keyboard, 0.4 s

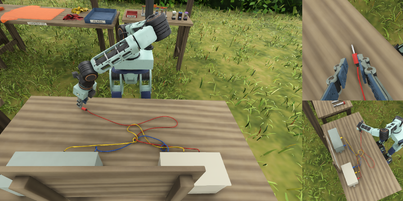R -353 624 570, -39 90 18, 41 0 91, 27. Base. Camera 697, 4 71 70, 100 -6 0

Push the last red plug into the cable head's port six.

> a1 f18 w4 q1
